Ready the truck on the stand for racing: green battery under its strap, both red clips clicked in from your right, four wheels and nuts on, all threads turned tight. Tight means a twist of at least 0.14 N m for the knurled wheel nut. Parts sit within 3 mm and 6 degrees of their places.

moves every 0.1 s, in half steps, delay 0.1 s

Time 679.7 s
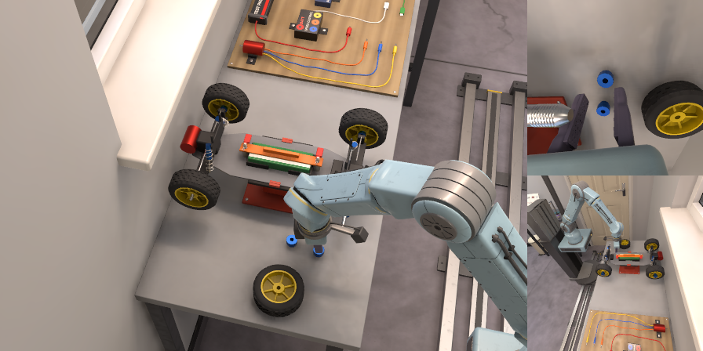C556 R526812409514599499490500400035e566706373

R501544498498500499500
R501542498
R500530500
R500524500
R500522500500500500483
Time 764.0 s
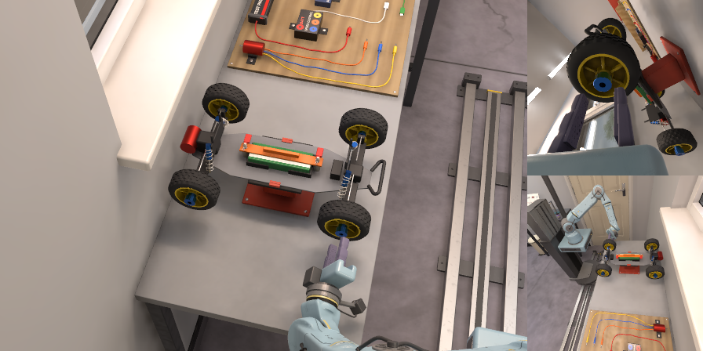C556 R532797404527499596457590513035e540729313

R462486477465484510500
R458476470452478514500
R457472467447474515500
R468466465444472516500
R474464459441472516500
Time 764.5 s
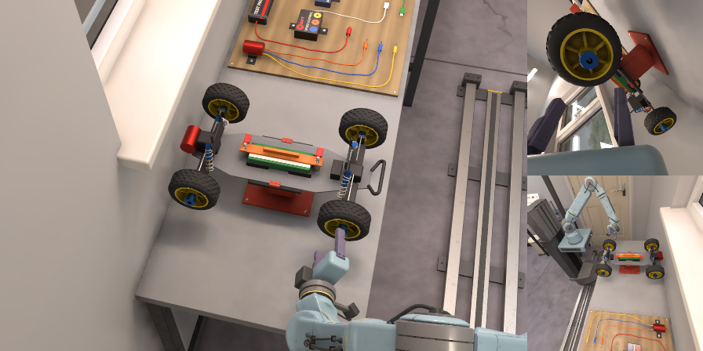C556 R524793398511533594450583477072e554708320

R482458455438472517500
R492458451438472517500
R499460451444474516500
R504462455451476516500
R507466457455478513500
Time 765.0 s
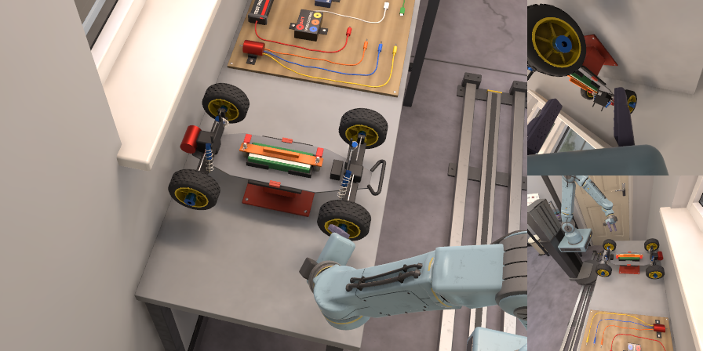C556 R520782386482576562452548427072e584686335

R511470462462482511500
R511472462466484508500
R514472461468486508500
R514472464471488507500
R513474466475488505500
